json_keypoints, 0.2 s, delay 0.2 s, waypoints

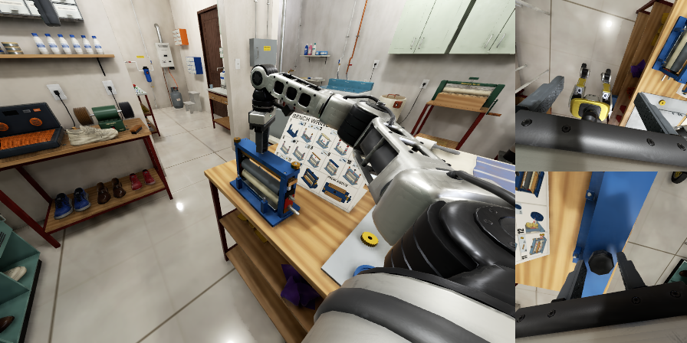R 511 -417 236, 0 1 -100, -47 88 0, 48. L 404 16 531, 0 0 -100, 0 -100 0, 110. Base. Head -40 34. Camera 108 -57 496, 63 -53 -56, -64 -77 0
{"right": {"points": [510.4, -417.6, 355.6, 527.0, -446.8, 235.5, 495.1, -386.7, 235.8]}, "left": {"points": [403.4, 15.9, 651.2, 403.6, -49.3, 531.3, 403.5, 80.7, 531.2]}, "base": [0.0, 0.0, 0.000], "head": [-0.698, 0.600]}

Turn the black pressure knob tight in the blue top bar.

{"right": {"points": [510.7, -419.0, 355.6, 530.1, -446.4, 235.5, 492.3, -389.7, 235.8]}, "left": {"points": [403.2, 15.7, 651.3, 403.5, -49.5, 531.4, 403.3, 80.5, 531.2]}, "base": [-0.2, 0.0, 0.000], "head": [-0.687, 0.600]}
